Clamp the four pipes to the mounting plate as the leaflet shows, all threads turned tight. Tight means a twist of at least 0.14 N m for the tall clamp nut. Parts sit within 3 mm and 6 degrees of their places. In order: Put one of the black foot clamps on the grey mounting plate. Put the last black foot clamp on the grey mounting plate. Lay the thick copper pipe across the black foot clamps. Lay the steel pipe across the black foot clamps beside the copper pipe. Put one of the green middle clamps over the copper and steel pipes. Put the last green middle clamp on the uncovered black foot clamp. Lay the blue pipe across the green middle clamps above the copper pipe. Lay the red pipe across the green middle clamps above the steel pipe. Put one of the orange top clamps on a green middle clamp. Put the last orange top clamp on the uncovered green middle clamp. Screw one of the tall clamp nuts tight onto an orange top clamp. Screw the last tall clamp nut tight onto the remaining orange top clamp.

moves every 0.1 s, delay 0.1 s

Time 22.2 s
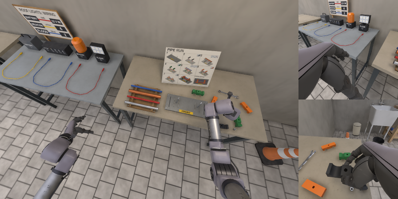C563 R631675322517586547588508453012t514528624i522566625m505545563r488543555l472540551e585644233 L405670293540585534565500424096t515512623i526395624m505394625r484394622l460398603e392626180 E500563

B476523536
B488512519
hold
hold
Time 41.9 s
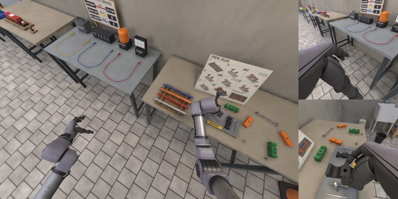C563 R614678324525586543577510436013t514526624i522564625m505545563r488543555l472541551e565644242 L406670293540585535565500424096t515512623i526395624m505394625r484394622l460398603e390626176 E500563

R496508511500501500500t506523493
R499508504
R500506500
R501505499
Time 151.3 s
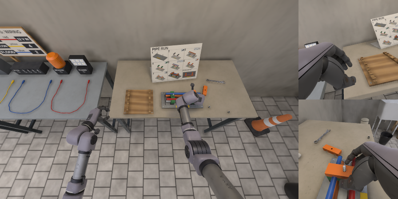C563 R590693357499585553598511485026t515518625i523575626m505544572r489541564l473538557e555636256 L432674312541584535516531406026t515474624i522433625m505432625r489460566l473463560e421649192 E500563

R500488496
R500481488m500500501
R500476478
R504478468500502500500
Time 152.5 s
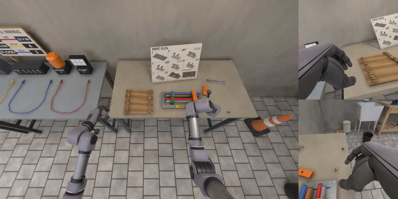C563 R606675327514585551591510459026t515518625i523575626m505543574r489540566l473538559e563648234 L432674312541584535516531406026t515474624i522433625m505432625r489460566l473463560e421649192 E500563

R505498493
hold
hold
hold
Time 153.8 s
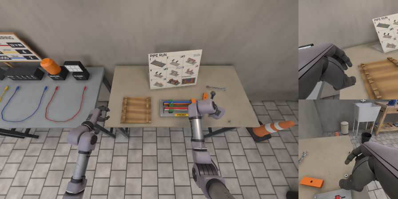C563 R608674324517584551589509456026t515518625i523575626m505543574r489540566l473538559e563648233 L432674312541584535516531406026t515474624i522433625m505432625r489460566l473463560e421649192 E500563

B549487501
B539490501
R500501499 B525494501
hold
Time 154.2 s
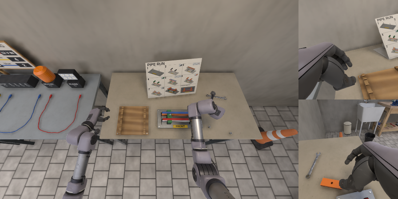C563 R608674325517584551589509455026t515518625i523575626m505543574r489540566l473538559e563648233 L432674313541584535516531406026t515474624i522433625m505432625r489460566l473463560e421649191 E500563

hold
hold
hold
hold
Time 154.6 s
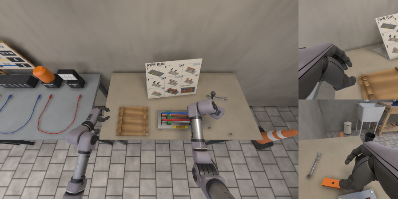C563 R608674324517585551589509455026t515518625i523575626m505543574r489540566l473538559e564648233 L432674312541585535516531406026t515474624i522433625m505432625r489460566l473463560e421649192 E500563

hold
hold
hold
R501509503
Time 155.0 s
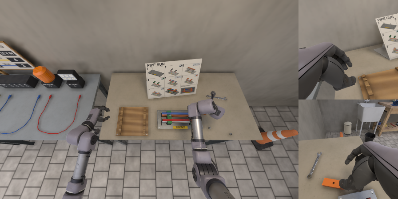C563 R608674324517585551589509455026t515518625i523575626m505543574r489540566l473538559e564648233 L432674312541584535516531406026t515474624i522433625m505432625r489460566l473463560e421649192 E500563

R502521506
R504533509
R505541511
R506543512
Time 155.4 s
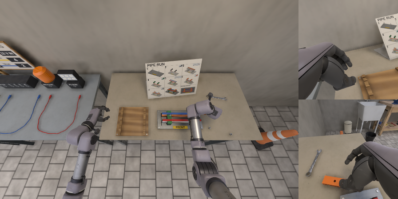C563 R610686328517585551589509455026t515518625i523575626m505543574r489540566l473538559e564647235 L432674312541584535516531406026t515474624i522433625m505432625r489460566l473463560e421649192 E500563

R505541511
R504534509
R503525507
R502514504
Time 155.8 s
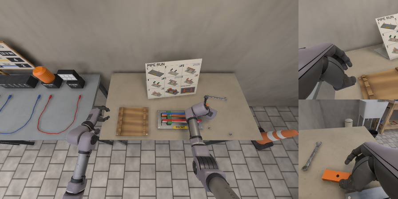C563 R611701332517585551589509455026t515518625i523575626m505543574r489540566l473538559e564645241 L432674312541584535516531406026t515474624i522433625m505432625r489460566l473463560e421649192 E500563

hold
hold
hold
hold
R502508505
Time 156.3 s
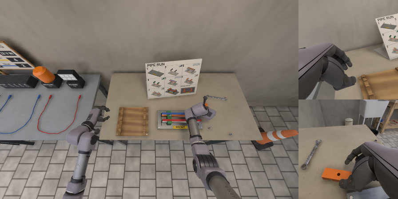C563 R612702332517585551589509456026t515518625i523575626m505543574r489540566l473538559e564645241 L432674312541584535516531406026t515474624i522433625m505432625r489460566l473463560e421649192 E500563

R503516509
R503517511
R503514509
R502510506
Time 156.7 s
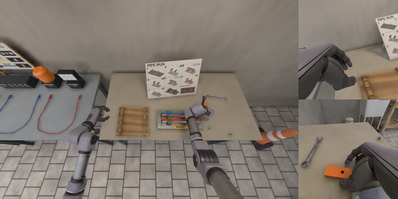C563 R613708336517585551589509455026t515518625i523575626m505543574r489540566l473538559e564642246 L432674312541584535516531406026t515474624i522433625m505432625r489460566l473463560e421649192 E500563

R501506504
R500503502
hold
hold
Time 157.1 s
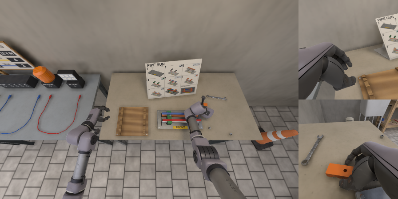C563 R613710337517585551589509456026t515518625i523575626m505543574r489540566l473538559e565640250 L432674312541584535516531406026t515474624i522433625m505432625r489460566l473463560e421649192 E500563

Rt500502500i500497500
Rt500506500i500494500
Rt500509500i499491500
Rt500511500i499490500
Rt500511500
Rt500504499i499494498
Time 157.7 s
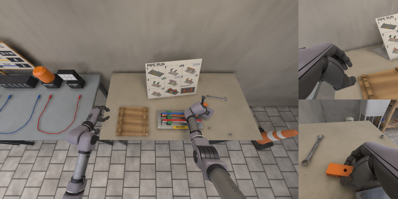C563 R613710337517585551589509456014t515526625i522567627m505543574r489540566l473538559e565640250 L432674312541584535516531406026t515474624i522433625m505432625r489460566l473463560e421649192 E500563

Rt502511496i499485495m500500497r500500498l500500498
Rt502520493i498477491r500500497
R500499500t503523492i498477491m500500497r500500497l500500497
R500491500t503524492i498476491m500500497r500500497
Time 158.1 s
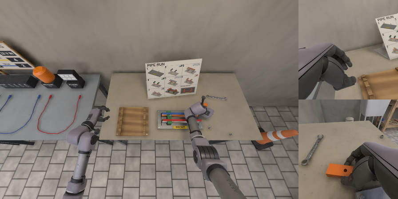C563 R613710337517585551589509456012t514527624i522565626m505543572r489540564l473538557e565640250 L432674312541584535516531406026t515474624i522433625m505432625r489460566l473463560e421649192 E500563

R500482500m500500497r500500497l500500498
R501470500500498500500t506523493m500500497r500500497l500500498
R501460500500496500500m500500497r500501497l500500498
R501454500500494500500
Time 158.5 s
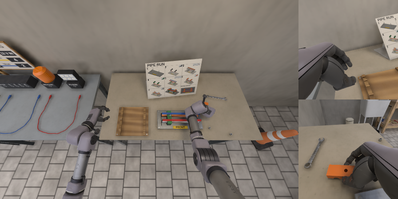C563 R613701337516585551590509457012t512527624i522565626m505543568r489540560l473538555e565643245 L432674312541584535516531406026t515474624i522433625m505432625r489460566l473463560e421649192 E500563

R500454500500494500500m500500497r500501498l500501498
R499457498500494500500
R498463495500494500500m500501498r500501498l500501498
R497471492500495500500
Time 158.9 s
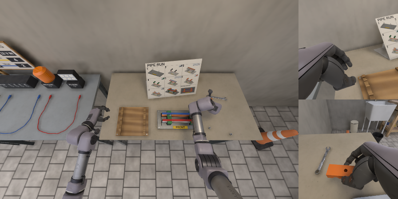C563 R613683336511585552593509465012t513527624i522565626m505543565r488542557l473539552e567645240 L432674312541584535516531406026t515474624i522433625m505432625r489460566l473463560e421649192 E500563

R496477492500496500500
R497489495t506523492m500501499r500501499l500501499
R499496498
hold
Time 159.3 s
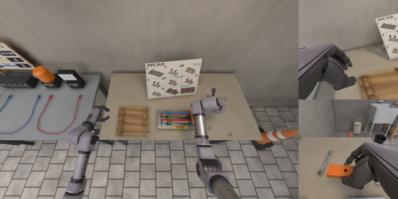C563 R612675334509585553595509469013t513527624i522565626m505545563r488543556l472540551e568646237 L432674312541584535516531406026t515474624i522433625m505432625r489460566l473463560e421649192 E500563

hold
B497502501
B490508505
B481517511
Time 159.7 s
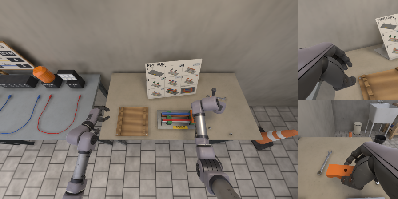C563 R612675334509585553595509469013t514527624i522565626m505545563r488543555l472540551e567646236 L432674312541584535516531406026t515474624i522433625m505432625r489460566l473463560e421649190 E500563

B470527516
B461535521
B455539524
Rt507523493i498476490 B452542526
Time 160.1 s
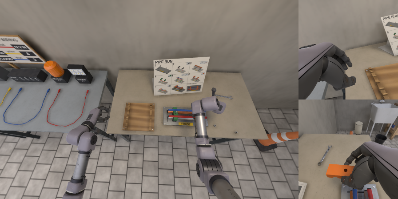C563 R612675334509585552595509469013t514527624i522565626m505545563r488543555l472540551e565646235 L432674312541585535516531406026t515474624i522433625m505432625r489460566l473463560e419649188 E500563

B450544527
B451542526
B454539524
B462533521
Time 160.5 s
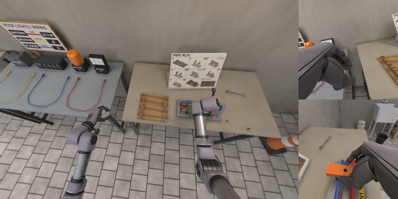C563 R611675334509585552595509469013t516526624i522565626m505545563r488543555l472540551e566646236 L432674312541585535516531406026t515474624i522433625m505432625r489460566l473463560e419648189 E500563

B470526516
B479519511
Rt503524493 B489509506
hold
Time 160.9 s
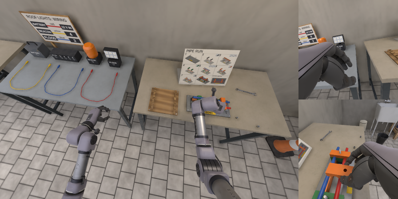C563 R611675333509585552595509469013t516526624i522565626m505545563r488543555l472540551e568646237 L432674312541584535516531406026t515474624i522433625m505432625r489460566l473463560e421648191 E500563

hold
hold
hold
hold
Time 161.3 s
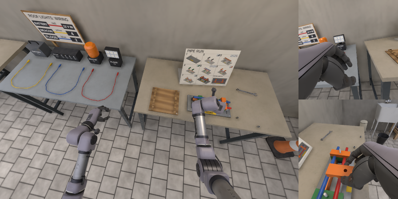C563 R612675334509585553595509469013t515526624i522564626m505545563r488543555l472540551e568646237 L432674312541584535516531406026t515474624i522433625m505432625r489460566l473463560e421649192 E500563

hold
R495502508
R488504516500501501500
R481506526
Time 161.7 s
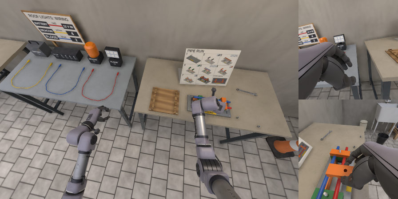C563 R611676335509585552595509469013t515526624i522564626m505545563r488543555l472540551e567646238 L432674312541584535516531406026t515474624i522433625m505432625r489460566l473463560e421649192 E500563

R479508530499501501500
R481509526499501501500
R486509520
R493509510
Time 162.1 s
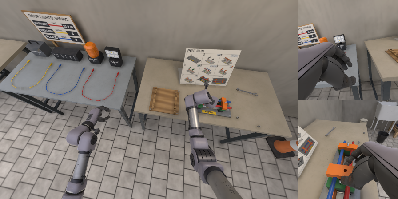C563 R603679345508585552594510468013t515526624i522564626m505545563r488543555l472540551e561641249 L432674312541584535516531406026t515474624i522433625m505432625r489460566l473463560e421649191 E500563

R498508503
R500506500
R500505499
R500504500t505525492i498477491
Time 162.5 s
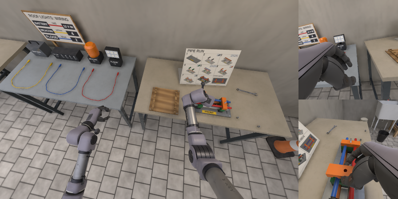C563 R601682348508585552594511467013t515526624i522564626m505545563r488543555l472540551e559640251 L432674312541584535516531406026t515474624i522433625m505432625r489460566l473463560e421649192 E500563

R500505500
hold
hold
hold
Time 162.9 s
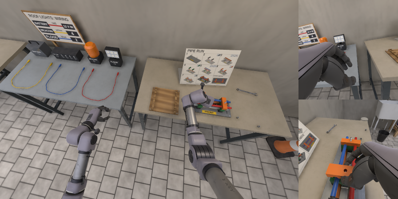C563 R601684348508585552594511467013t515526624i522565626m505545563r488543555l472540551e559640251 L432674312541584535516531406026t515474624i522433625m505432625r489460566l473463560e421649192 E500563

R500507500
R500515500
R500520499
R500518500
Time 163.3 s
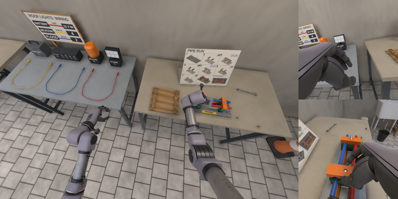C563 R601689348508585552594511467013t515526624i522565626m505545563r488543555l472540551e559639251 L432674312541584535516531406026t515474624i522433625m505432625r489460566l473463560e421649192 E500563

R500513500
R500508500
hold
R500501500
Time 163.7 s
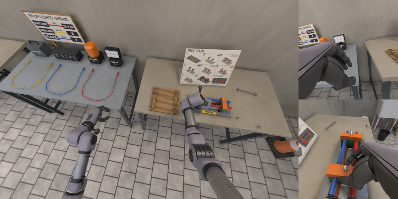C563 R601692348508585552594511468013t515526624i522564626m505545563r488543555l472540551e559639252 L432674312541584535516531406026t515474624i522433625m505432625r489460566l473463560e421649192 E500563

hold
hold
Rt504519495i498482494
Rt501506499i499494499
Rt500499500i500501500
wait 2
Rt500499500i500501500
Rt500497500i500503500
Rt501494500i501507500m500499503r500499503l500499502
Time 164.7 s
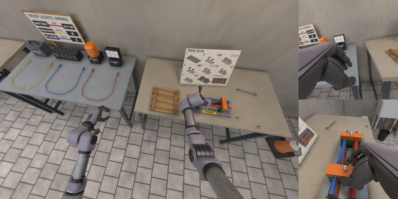C563 R601693348508585552594511468017t514524625i522567626m505545563r488543555l472540551e559639252 L432674312541584535516531406026t515474624i522433625m505432625r489460566l473463560e421649192 E500563

Rt501494500i501507500m500500506r500497506l501498505
Rm500500506r500497507l501498506
Rt500499500m500500506r500499506l500499505
Rm500499505r500500504l500500504
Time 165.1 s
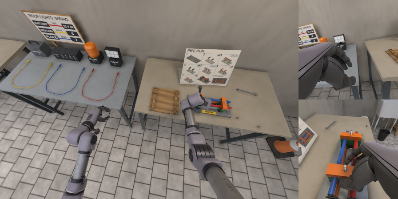C563 R601693348508585552594511467027t515518625i523575626m505545570r489540563l473538557e559639252 L432674312541584535516531406026t515474624i522433625m505432625r489460566l473463560e421649192 E500563

R500498499m500499504r500500503
R500491497
R499482492
R497476480
